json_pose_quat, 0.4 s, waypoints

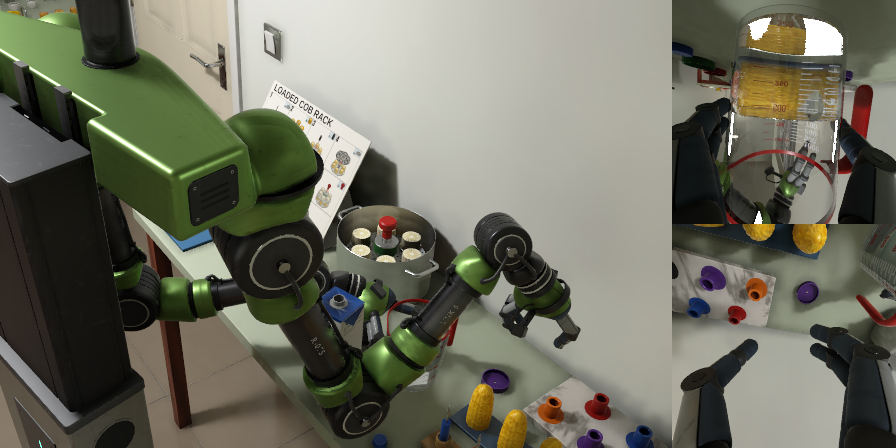R 524 -421 1065, 34 6 -94, -17 98 0, 58, tips 0 -38 146, 12 36 147, -12 37 146. L 445 -224 950, -3 -94 -35, 100 -3 0, 111, tips 0 61 146, 12 -64 147, -12 -70 148. Base. Camera -380 -765 1902, 61 55 -57, 69 -72 3
{"right": {"position": [0.524, -0.421, 1.065], "rotation": [0.174, -0.086, 0.981, 0.015], "gripper": 0.058, "thumb": [0.000, -0.038, 0.146], "index": [0.012, 0.036, 0.147], "middle": [-0.012, 0.037, 0.146]}, "left": {"position": [0.445, -0.224, 0.950], "rotation": [0.398, 0.588, 0.572, -0.410], "gripper": 0.111, "thumb": [0.000, 0.061, 0.146], "index": [0.012, -0.064, 0.147], "middle": [-0.012, -0.070, 0.148]}, "base": [0.000, 0.000, 0.000]}

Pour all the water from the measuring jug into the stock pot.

{"right": {"index": [0.012, 0.037, 0.147], "middle": [-0.012, 0.038, 0.147]}, "left": {"position": [0.471, -0.173, 1.029], "rotation": [0.452, 0.506, 0.644, -0.353], "gripper": 0.096, "thumb": [0.000, 0.039, 0.148], "index": [0.012, -0.044, 0.149], "middle": [-0.012, -0.053, 0.152]}}
